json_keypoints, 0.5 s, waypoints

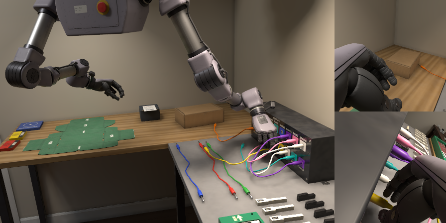R 225 -578 69, -1 -12 -99, -89 -45 6, 20, tips 15 29 124, 22 65 125, 5 64 125, -11 40 65, -27 38 58. L 258 131 253, 11 -66 -75, -97 8 -21, 22, tips 15 -28 124, 22 -65 125, 5 -66 125, -11 -40 66, -27 -38 59. Base. Camera -987 -615 596, 89 36 -29, 36 -93 -6
{"right": {"points": [226.2, -562.7, 187.7, 243.4, -568.4, 67.3, 207.4, -586.6, 69.9], "thumb": [14.8, 29.1, 124.2], "index": [22.0, 64.6, 125.4], "middle": [5.0, 64.4, 125.1], "ring": [-11.3, 40.3, 64.7], "little": [-27.2, 38.3, 57.7]}, "left": {"points": [245.6, 209.7, 342.3, 237.7, 132.6, 248.2, 278.8, 129.1, 257.1], "thumb": [14.6, -28.4, 124.0], "index": [22.1, -65.3, 125.1], "middle": [5.0, -65.8, 125.4], "ring": [-11.3, -40.0, 66.0], "little": [-27.1, -37.8, 59.1]}, "base": [0.0, 0.0, 0.000]}

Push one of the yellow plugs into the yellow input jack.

{"right": {"points": [223.1, -557.7, 186.6, 234.3, -564.8, 66.4, 207.4, -576.9, 68.3], "thumb": [15.0, 34.3, 124.2], "index": [20.9, 57.9, 125.5], "middle": [5.0, 59.3, 125.1], "ring": [-11.4, 40.2, 66.3], "little": [-27.4, 37.9, 59.5]}, "left": {"points": [245.8, 210.8, 341.1, 237.3, 133.3, 247.5, 278.5, 129.7, 256.3], "thumb": [14.4, -28.5, 124.7], "index": [22.0, -65.3, 125.1], "middle": [5.0, -66.5, 124.5], "ring": [-11.3, -40.0, 66.1], "little": [-27.2, -38.1, 58.6]}}
